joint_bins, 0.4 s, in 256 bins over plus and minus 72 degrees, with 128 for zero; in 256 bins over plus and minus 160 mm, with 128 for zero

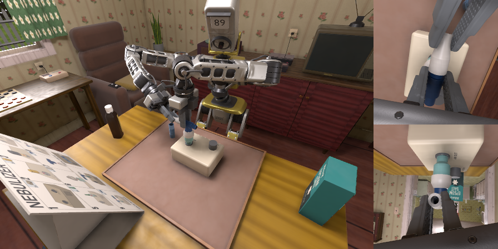R joints 114 45 -111 102 -34 30 -64, 495 -27 182, 24 84 -48, -96 12 -26, 17. L joints 114 9 -98 64 113 -97 -41, 502 30 185, 0 0 -100, -99 11 0, 23. Torso joints 342. Base. Camera 951 299 584, -68 -40 -62, -49 87 -3

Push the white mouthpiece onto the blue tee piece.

128 127 128 128 128 127 129 20 128 127 128 127 128 127 128 84 128 128 128 128
